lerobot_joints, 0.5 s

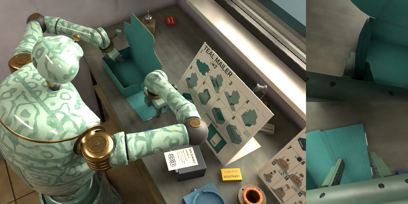R joints 103 34 -99 113 116 -95 118, 455 -110 14, 0 5 -100, -19 -98 -5, 59. L joints 94 58 -91 119 83 -81 78, 542 238 22, 45 -8 -89, -19 -98 -1, 9. Torso joints 235. Base. Camera -88 -685 1116, 41 44 -80, 73 -68 0
{"right_j1.pos": 103.3, "right_j2.pos": 34.4, "right_j3.pos": -98.7, "right_j4.pos": 113.0, "right_j5.pos": 116.5, "right_j6.pos": -94.8, "right_j7.pos": 118.2, "right_grip.pos": 54, "left_j1.pos": 94.5, "left_j2.pos": 58.2, "left_j3.pos": -91.2, "left_j4.pos": 118.5, "left_j5.pos": 83.3, "left_j6.pos": -80.8, "left_j7.pos": 77.7, "left_grip.pos": 9, "t1.pos": 234.7, "forward.pos": 0.0, "left.pos": 0.0, "turn_left.pos": 0.0}

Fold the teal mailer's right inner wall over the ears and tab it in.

{"right_j1.pos": 104.5, "right_j2.pos": 33.2, "right_j3.pos": -98.0, "right_j4.pos": 111.9, "right_j5.pos": 118.3, "right_j6.pos": -95.2, "right_j7.pos": 118.2, "right_grip.pos": 54, "left_j1.pos": 92.6, "left_j2.pos": 58.2, "left_j3.pos": -91.6, "left_j4.pos": 118.2, "left_j5.pos": 79.5, "left_j6.pos": -78.5, "left_j7.pos": 77.6, "left_grip.pos": 8, "t1.pos": 233.9, "forward.pos": 0.0, "left.pos": 0.1, "turn_left.pos": 0.0}
